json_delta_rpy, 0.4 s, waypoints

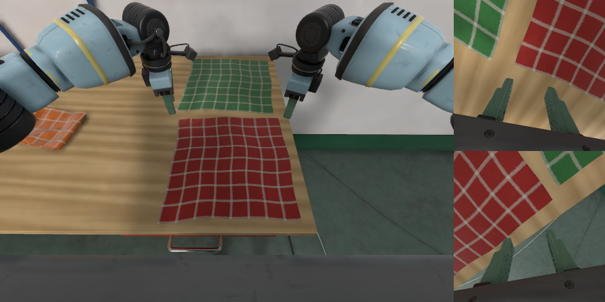R 609 -185 902, 0 0 -100, 90 -43 -1, 46. L 631 167 899, -1 0 -100, -98 -22 1, 46. Base. Head 0 55. Camera 194 0 1278, 57 0 -82, 0 -100 0

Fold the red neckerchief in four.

{"right": {"position": {"x": 43.9, "y": 25.9, "z": -15.9}, "rotation": {"roll": 0.1, "pitch": -0.2, "yaw": 25.8}}, "left": {"position": {"x": 18.8, "y": -19.3, "z": -15.5}, "rotation": {"roll": 0.0, "pitch": -0.1, "yaw": -13.0}}, "base": {"forward": 0.0, "left": 0.3, "turn_left": 0.0}}
